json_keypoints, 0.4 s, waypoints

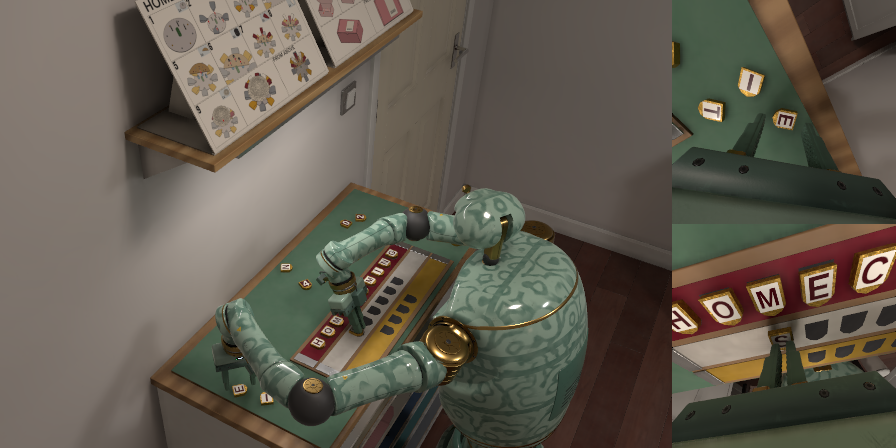R 398 111 40, -39 -4 -92, 10 -99 0, 8. L 516 442 46, 0 0 -100, 60 80 0, 51. Base. Camera -316 1269 1407, 45 -65 -61, -81 -59 3
{"right": {"points": [444.4, 115.4, 150.3, 396.6, 124.9, 39.8, 399.4, 96.9, 39.7]}, "left": {"points": [515.8, 441.3, 166.4, 537.2, 470.1, 46.5, 494.4, 413.1, 46.3]}, "base": [0.0, 0.0, 0.000]}

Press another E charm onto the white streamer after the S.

{"right": {"points": [444.8, 114.6, 145.0, 396.6, 124.7, 34.6, 399.5, 95.9, 34.5]}, "left": {"points": [515.2, 441.2, 144.3, 536.4, 470.0, 24.3, 493.7, 413.0, 24.2]}, "base": [0.1, -0.5, -0.001]}
